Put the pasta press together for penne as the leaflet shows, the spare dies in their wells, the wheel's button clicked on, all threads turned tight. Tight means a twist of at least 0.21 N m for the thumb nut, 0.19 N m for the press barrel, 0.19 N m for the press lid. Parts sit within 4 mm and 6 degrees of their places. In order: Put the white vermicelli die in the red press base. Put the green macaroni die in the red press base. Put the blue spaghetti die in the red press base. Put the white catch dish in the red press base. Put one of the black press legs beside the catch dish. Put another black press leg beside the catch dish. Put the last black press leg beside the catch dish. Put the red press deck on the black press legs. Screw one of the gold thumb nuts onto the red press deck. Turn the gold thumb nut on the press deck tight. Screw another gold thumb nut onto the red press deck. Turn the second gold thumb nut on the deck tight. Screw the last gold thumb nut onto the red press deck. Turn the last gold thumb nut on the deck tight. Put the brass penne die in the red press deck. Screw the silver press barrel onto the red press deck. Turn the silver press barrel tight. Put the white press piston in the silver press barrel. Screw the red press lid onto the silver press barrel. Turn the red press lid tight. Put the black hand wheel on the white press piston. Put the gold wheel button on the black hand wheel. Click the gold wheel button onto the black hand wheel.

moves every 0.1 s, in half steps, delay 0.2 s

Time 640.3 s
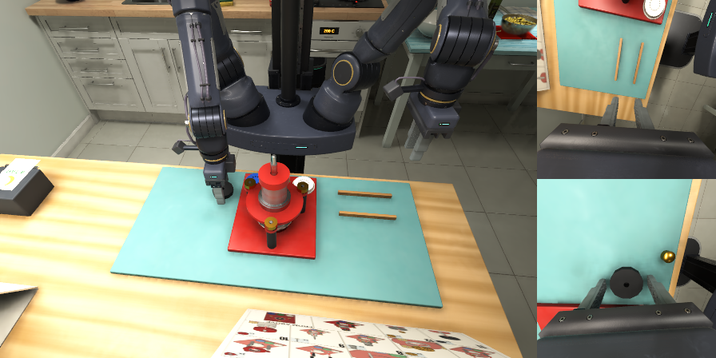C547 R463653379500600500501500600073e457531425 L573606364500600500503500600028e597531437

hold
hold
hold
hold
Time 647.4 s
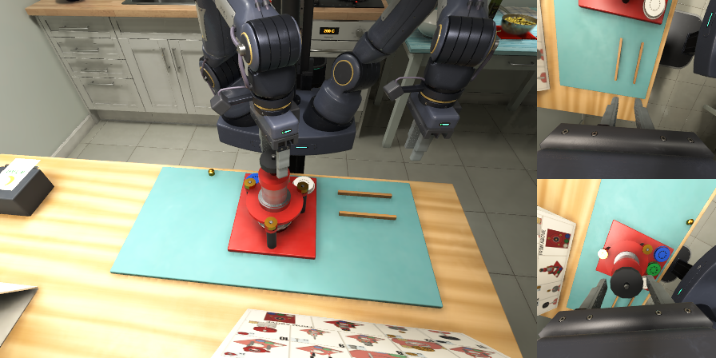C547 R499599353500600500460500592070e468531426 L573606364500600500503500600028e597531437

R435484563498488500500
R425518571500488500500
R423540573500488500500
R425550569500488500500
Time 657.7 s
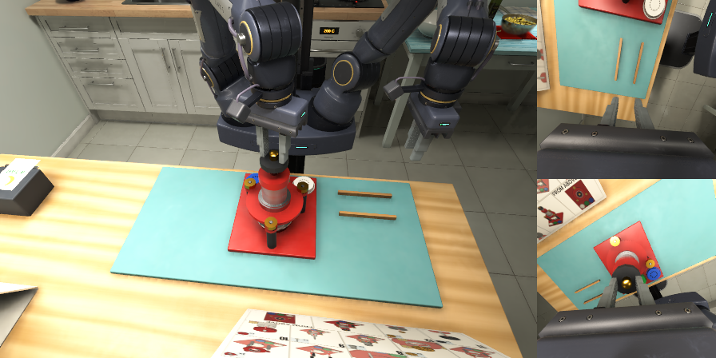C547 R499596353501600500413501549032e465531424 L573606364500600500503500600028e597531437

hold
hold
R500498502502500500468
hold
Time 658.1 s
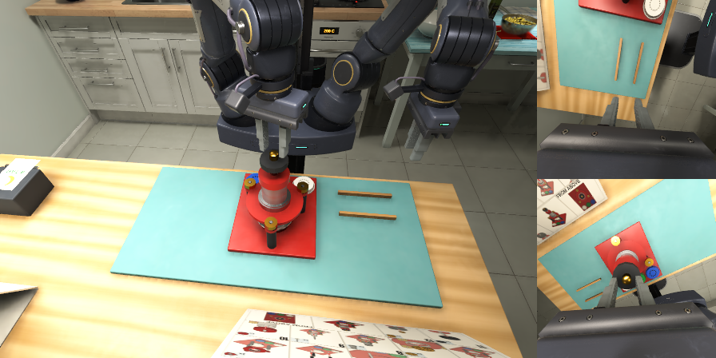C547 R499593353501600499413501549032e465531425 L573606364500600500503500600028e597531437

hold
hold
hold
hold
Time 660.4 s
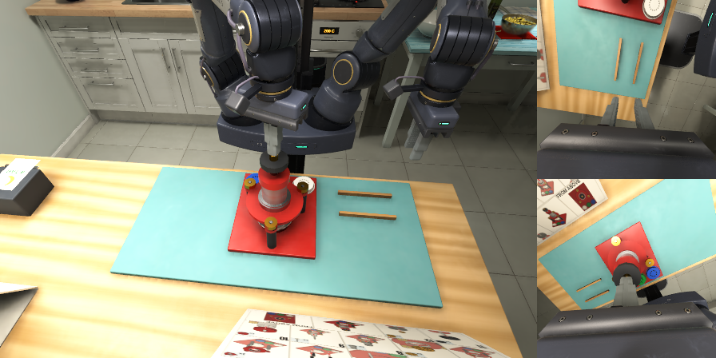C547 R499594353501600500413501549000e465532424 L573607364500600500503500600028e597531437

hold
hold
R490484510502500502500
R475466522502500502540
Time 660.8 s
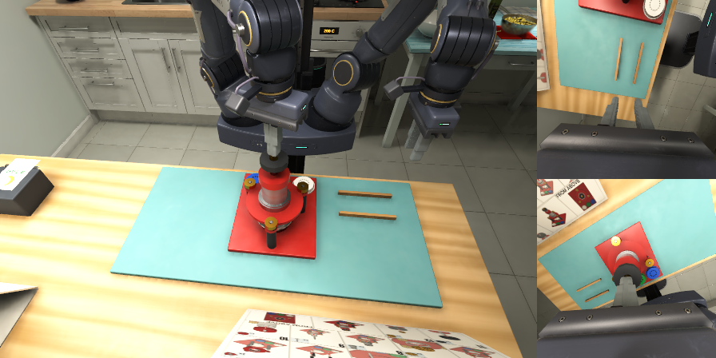C547 R499594353501600500413501549000e465532424 L573606364500600500503500600028e597531437

R456450536500500502540
R437444549500500500540
R425444559500498500540
R421450560500500500540
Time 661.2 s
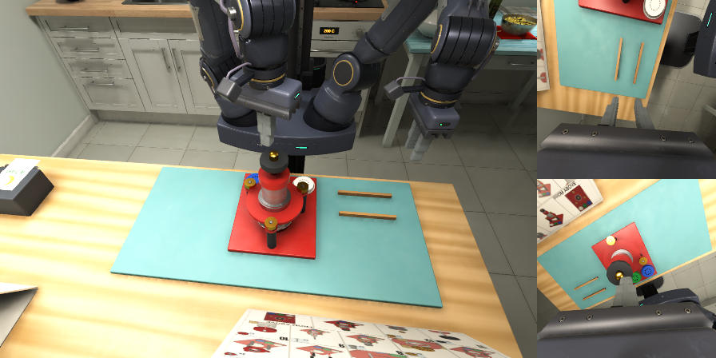C547 R493587358499600500413499549002e459528431 L573606364500600500503500600028e597531437

R423460558500500500537
R431472552
R447484541
R466492528
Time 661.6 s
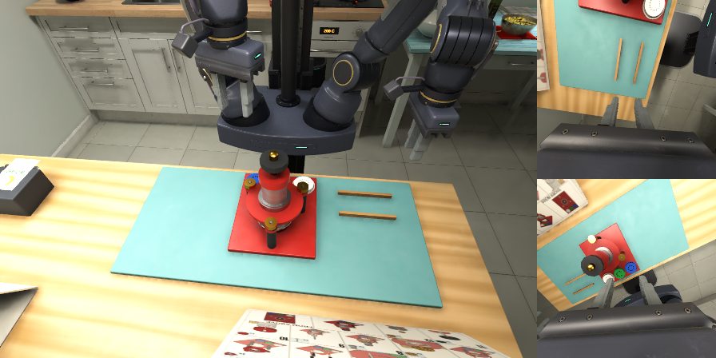C547 R479578368500600500413500549052e450525441 L573606364500600500503500600028e597531437

R483496515
L500500502
hold
hold
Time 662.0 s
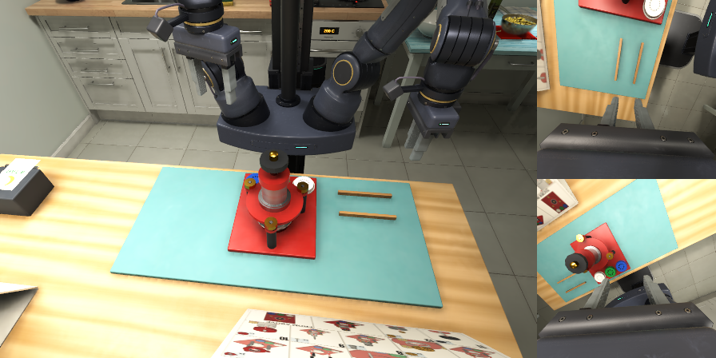C547 R471576374500600500413500549060e445524448 L573606364500600500503500600028e597531437

hold
hold
hold
hold
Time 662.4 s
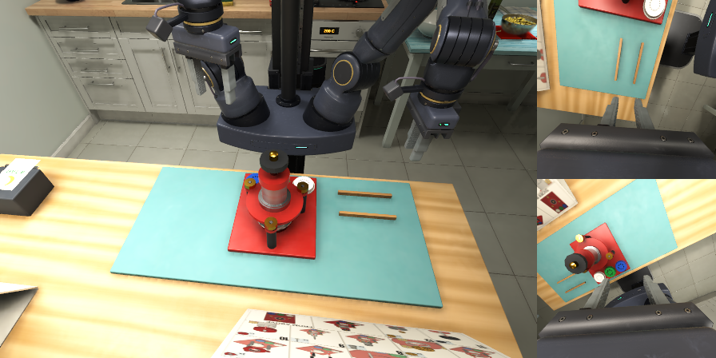C547 R471576374500600500413500549060e445524448 L573607364500600500503500600028e597531437

hold
hold
hold
hold
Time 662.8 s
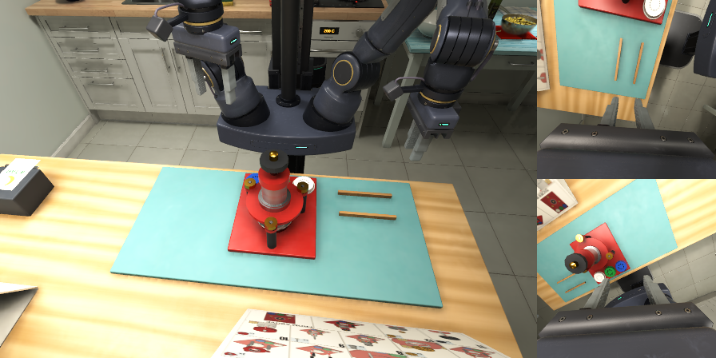C547 R471576374500600500413500549060e445524448 L573607364500600500503500600028e597531437

done
